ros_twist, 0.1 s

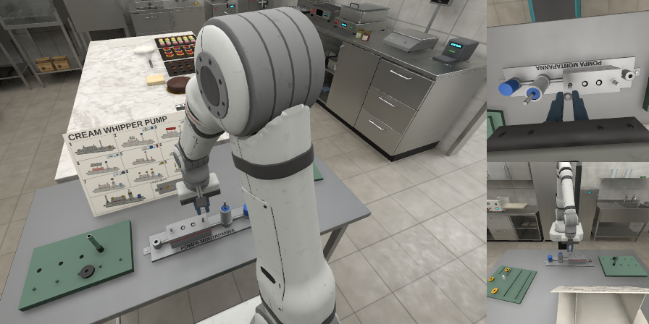R 438 78 123, 1 0 -100, 0 100 0, 15. Base. Camera 0 120 715, 68 -27 -68, -37 -93 0

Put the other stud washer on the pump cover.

twist: {linear: {x: -0.005, y: 0.006, z: -0.062}, angular: {x: 0.00, y: 0.00, z: 0.00}}
gripper: {position: 0.010}
cmd_vel: {linear: {x: 0.000, y: 0.000}, angular: {z: 0.00}}
